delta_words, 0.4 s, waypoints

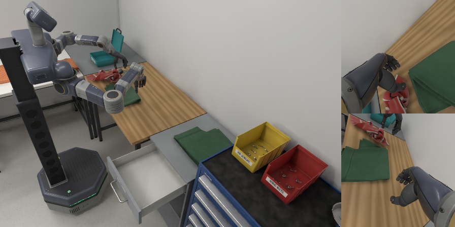R -156 865 1302, 0 100 0, 3 0 100, 52, tips 15 13 125, 21 80 125, 4 80 125, -13 81 122, -28 82 110. L -319 879 1602, 0 100 -1, -90 0 -43, 51, tips 15 -14 124, 21 -80 125, 4 -80 125, -13 -80 122, -28 -83 110. Base. Camera 1857, 5 63 77, 100 -8 0

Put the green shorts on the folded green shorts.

R left 3 down 24 away 25 tipnear 1 cw 5 tipleft 1 open 4t500498500i500502500m500502500r500502500l500503500 L right 10 down 22 near 1 tipnear 1 open 2t500501500i500499500m500499500r500498500l500500500 B500500500
